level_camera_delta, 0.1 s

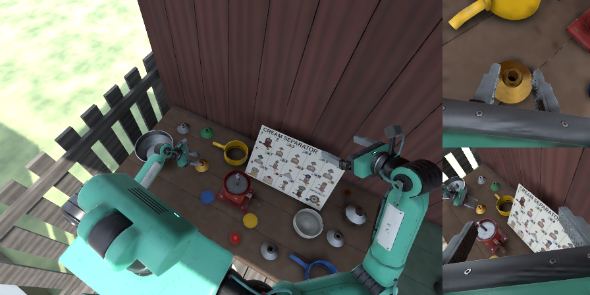R 343 624 385, -36 57 74, 90 0 44, 110. L -144 1152 643, 73 67 13, 18 0 -98, 43. Base. Camera 1227, -2 85 53, 100 2 0

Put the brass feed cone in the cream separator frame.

L509520502500500500500 B500500500
